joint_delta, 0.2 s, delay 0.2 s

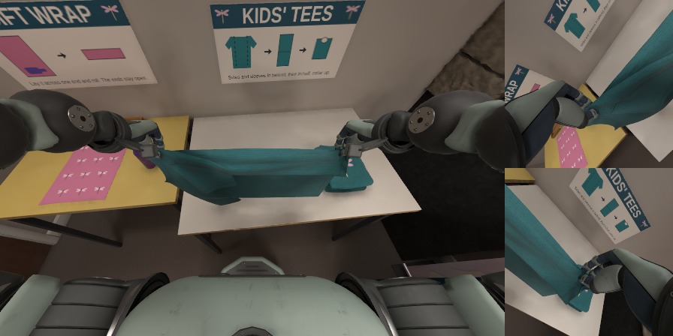R joints 168 52 60 139 74 -18 -6, 373 -213 371, 1 1 -100, 100 -1 1, 0, tips 16 38 103, 21 50 105, 3 47 105, -10 43 102. L joints 168 52 60 139 74 -18 -8, 372 218 369, -1 1 -100, -100 0 1, 0, tips 13 -35 102, 14 -49 105, 3 -47 104, -10 -43 102. Torso joints 757. Base. Head 0 56. Camera 123 0 678, 56 0 -83, 0 -100 0

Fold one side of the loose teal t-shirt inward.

R458499476513478564509500t500523488i496481492m501493497r500501500 L459500477513477562510499t503477488i503518492m501507497r500500500 B500500500
